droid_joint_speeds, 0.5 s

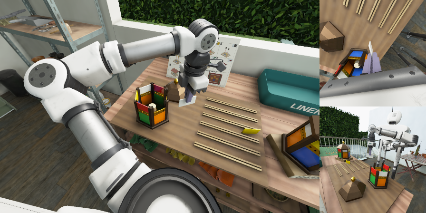R joints -61 108 69 122 64 96 -4, 609 -30 226, 0 -1 -100, -88 -48 0, 2. Torso joints 637. Base. Camera 247 14 576, 65 12 -75, 18 -98 0

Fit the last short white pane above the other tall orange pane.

[-0.44, -0.11, 0.00, -0.04, 0.09, 0.08, 0.13, 1.00, 0.000, 0.000, 0.000, 0.000]
